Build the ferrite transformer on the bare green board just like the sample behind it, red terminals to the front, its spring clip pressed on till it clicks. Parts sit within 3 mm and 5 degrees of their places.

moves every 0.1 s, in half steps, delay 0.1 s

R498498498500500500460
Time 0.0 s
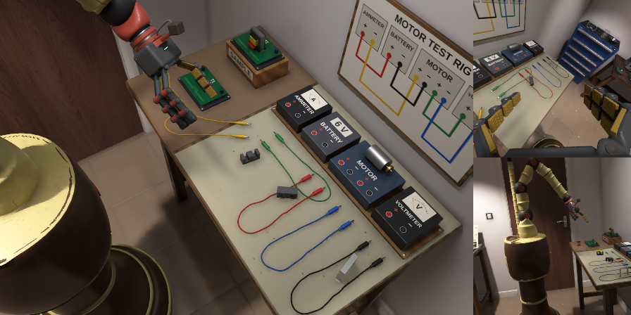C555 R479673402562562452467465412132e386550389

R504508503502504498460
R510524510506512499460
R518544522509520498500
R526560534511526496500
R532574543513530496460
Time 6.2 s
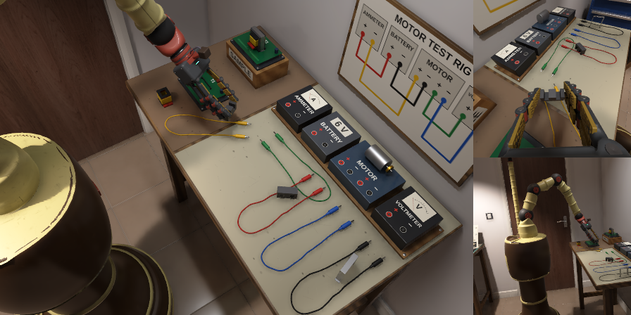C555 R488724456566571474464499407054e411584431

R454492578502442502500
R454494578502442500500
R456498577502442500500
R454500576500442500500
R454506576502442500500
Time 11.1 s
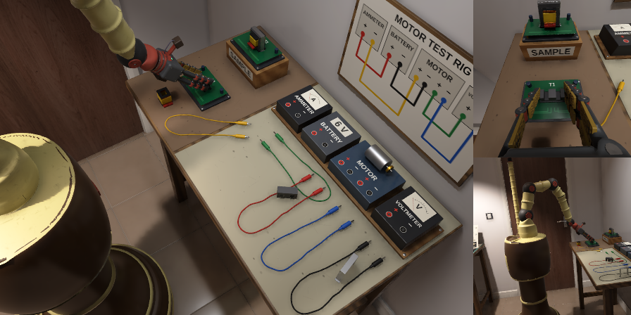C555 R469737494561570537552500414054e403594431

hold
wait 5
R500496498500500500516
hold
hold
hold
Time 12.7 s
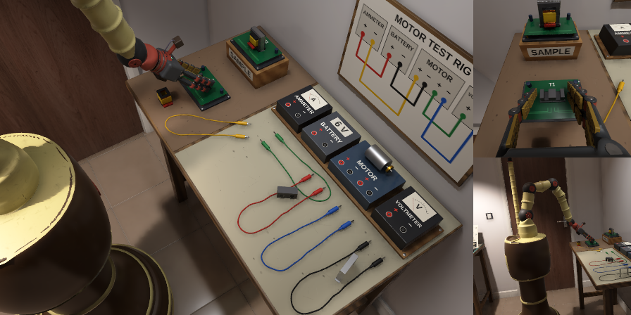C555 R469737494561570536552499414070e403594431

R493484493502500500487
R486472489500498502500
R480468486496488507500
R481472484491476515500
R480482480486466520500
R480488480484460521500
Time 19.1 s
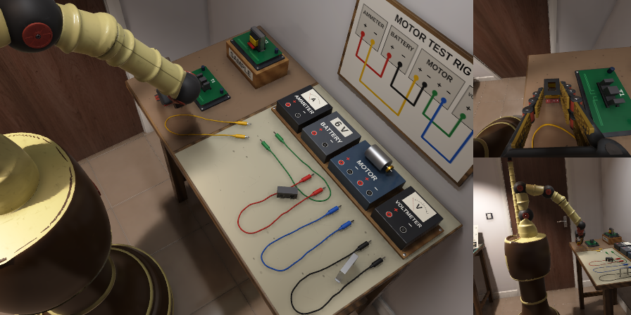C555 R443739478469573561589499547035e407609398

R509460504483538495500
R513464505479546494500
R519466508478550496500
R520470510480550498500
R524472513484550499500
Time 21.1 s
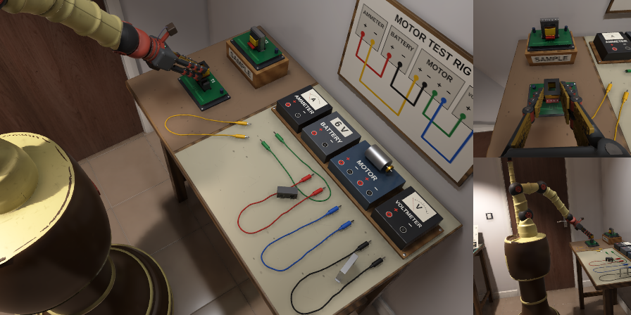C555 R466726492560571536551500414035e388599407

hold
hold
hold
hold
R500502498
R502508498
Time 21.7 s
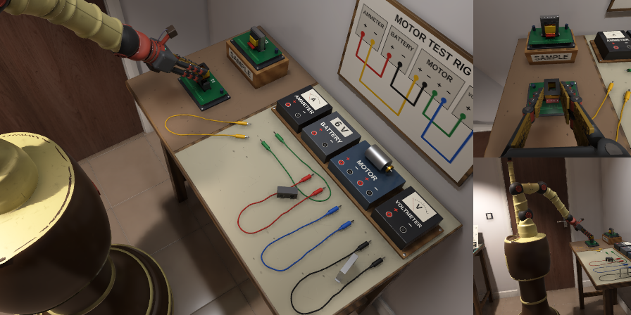C555 R466727492560571536551500414035e388600408

R501510496
R501508496
R501504496
R500504498
hold
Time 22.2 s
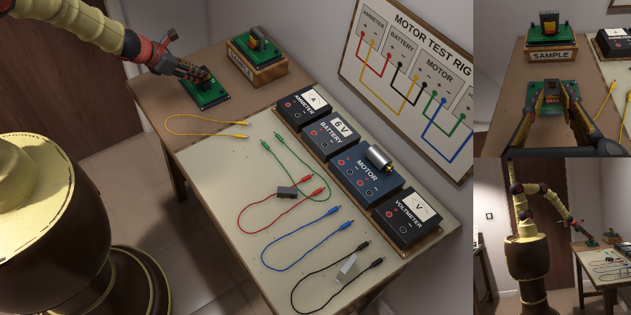C555 R467730492560571536551500414035e388602408

hold
R500500498
hold
hold
hold
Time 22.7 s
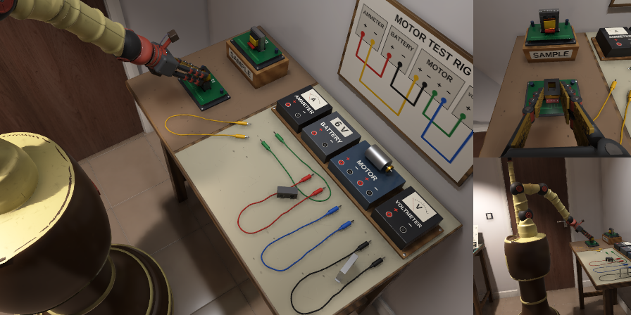C555 R467731492560571536551500414035e388602408

R499494496
hold
R499494496
hold
hold
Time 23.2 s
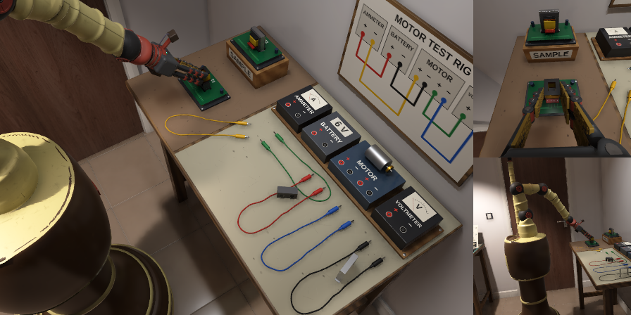C555 R466730491560571536551500414035e388602408

hold
R500498498
R500502498
R499504496
R499504496
R501504496
R500506498
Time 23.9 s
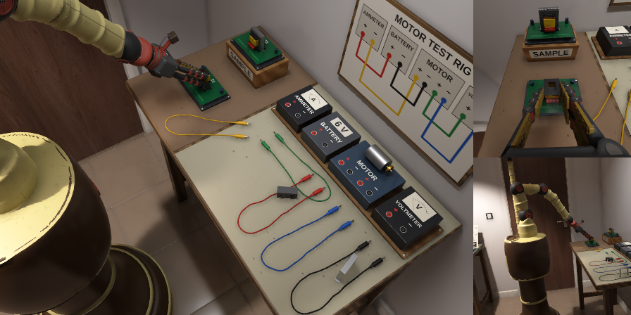C555 R466732491560571536551500414035e389603409

R500506498
R498506498
R498502498
hold
hold
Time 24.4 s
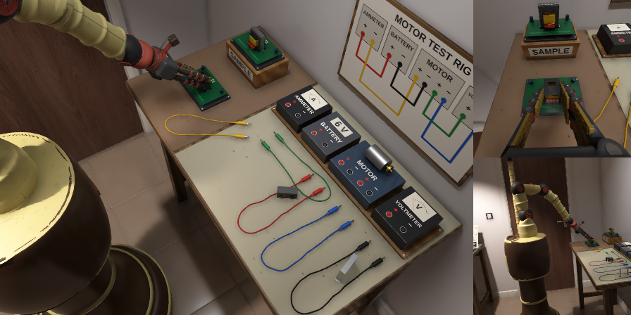C555 R466734492561571536551500414035e389604410

hold
hold
R501498496
hold
hold
R500500498500500502516
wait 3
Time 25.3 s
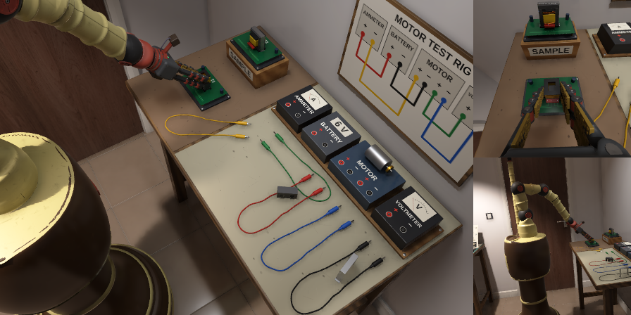C555 R467735492560572536551500414039e390604410

hold
R499494496
hold
hold
hold
R491480492500500500523
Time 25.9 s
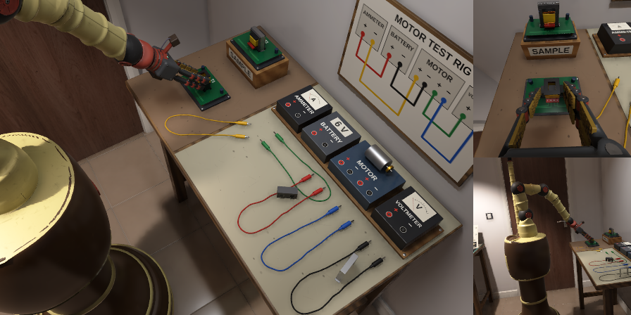C555 R467735492560572536551500414052e390604410

R487462483
R493452462497494504500
R511456437494488511500
R534464413491484516500
R551474398486480520500
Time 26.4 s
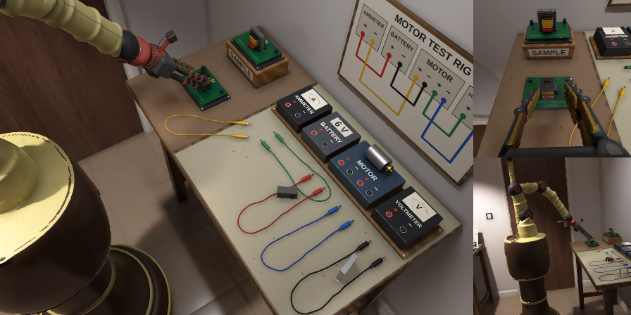C555 R466727485556574537555500416060e388596403

R558484391484478519500
R561490390484476519500
R561494390487476516500e569462481
R563494388487478514500
R563494388488478510500e566486475
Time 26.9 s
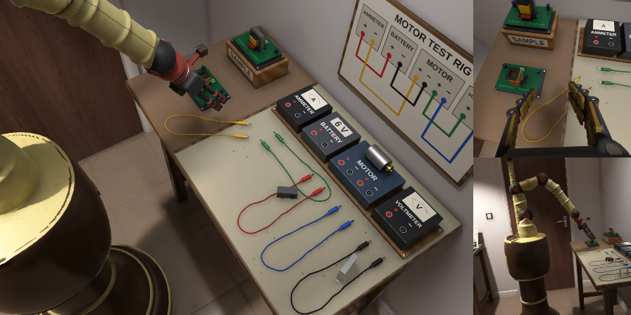C555 R480723458536586536571501429075e400583395

R563498390488478508500e560500467
R565500391493478505500
R566498393495478503500
R566502393498478500500
R568502395500478498500
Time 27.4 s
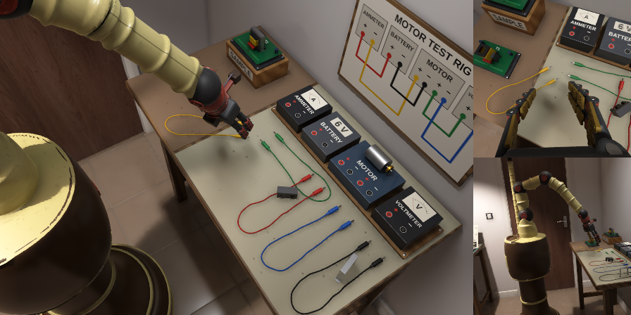C555 R497723430523590536584501445075e414583385

R566506397505478497500
R567504399509478494500
R565508399512478492500
R567508401514478493500
R561512410518478493500
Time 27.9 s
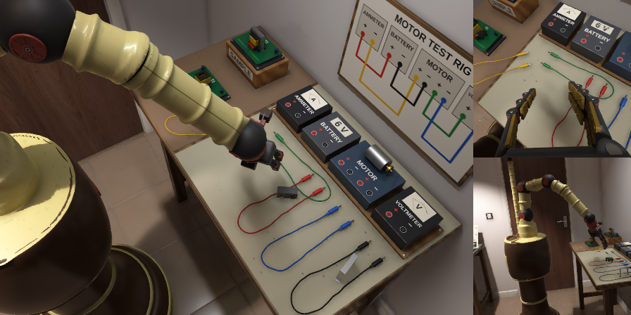C555 R517725400516587547594501466075e431596367

R556514422522478492500
R547516440524480493500
R535516456524480493500
R521516476522482494500
R510516492517486495500
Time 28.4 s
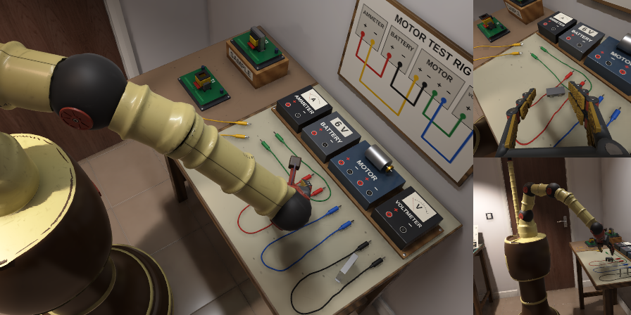C555 R530730383509574566599501486075e445614353

Re516542491
R498500502
hold
R496496499500500500500
hold
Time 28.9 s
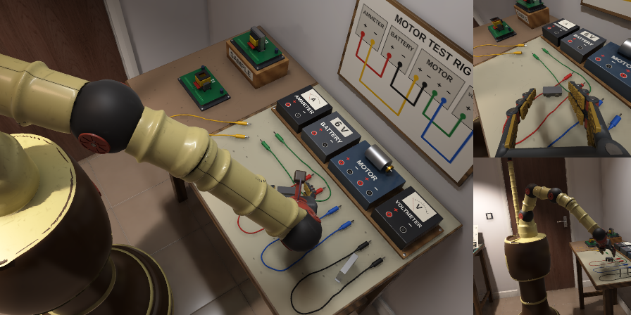C555 R531732383507570571600500491075e447618352

hold
hold
hold
hold
R495494503
hold
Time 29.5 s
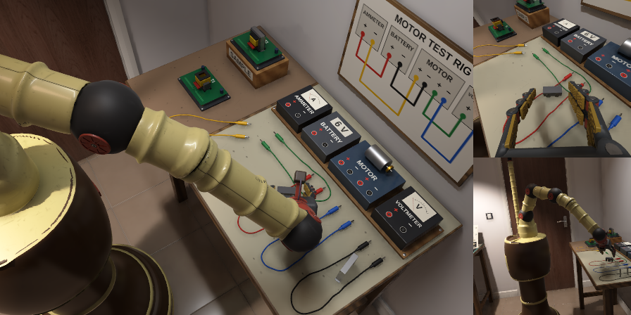C555 R531732383506570571600500491075e447618352

hold
hold
R498508508
R499520514
R498526518500502500500
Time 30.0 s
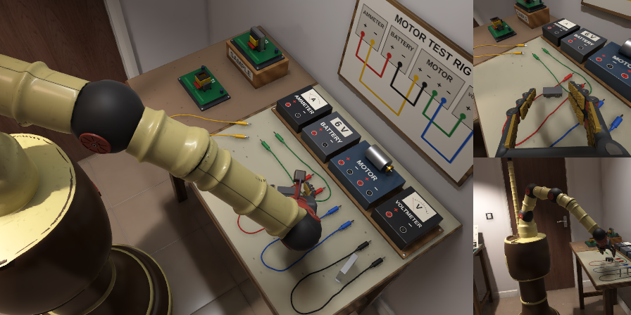C555 R531735385506570571600500491075e448619353

R498526518
R498526518498502498500
R499524516
R498518512
R498512508
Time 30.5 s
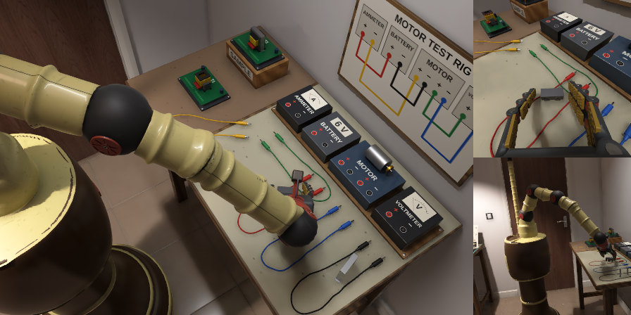C555 R532741389507571570599500490075e449622354

R499504504
hold
hold
R498496502500500500468
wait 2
R496496499
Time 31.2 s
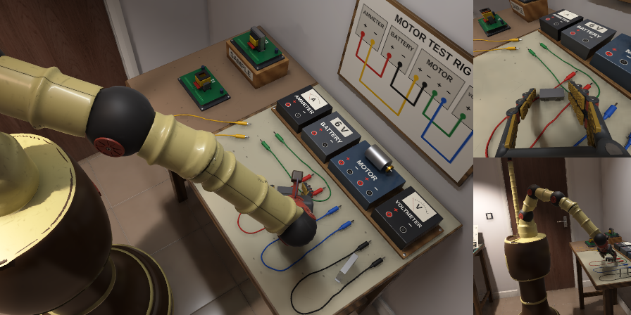C555 R532743389507571570599500490075e450624355

hold
hold
hold
hold
hold
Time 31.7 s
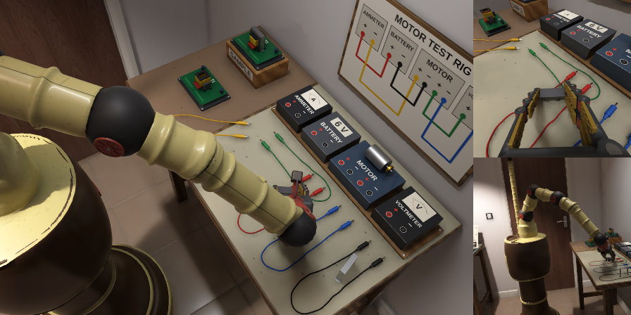C555 R532743389507571570599500490055e449624355

hold
hold
hold
hold
hold
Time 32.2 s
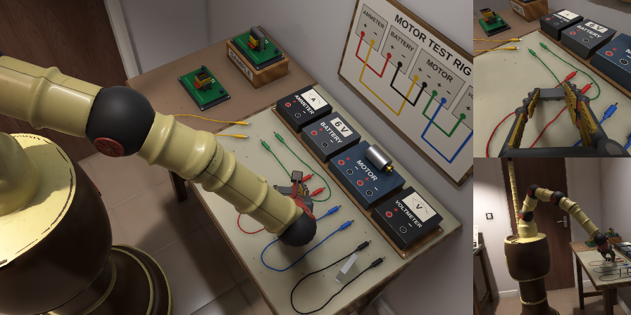C555 R532743389507571570599500490054e449624355

R498480502
R495462505
R488442518494506499500
R475434534489512502500
R459428561485518503500
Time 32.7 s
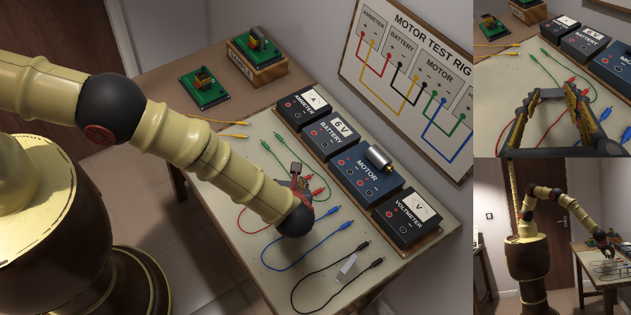C555 R531735392510572568599499487054e447618356

R445434581481522504500
R438444596480524506500
R435454599482524507500
R435466601487522505500
R434470603489522506500
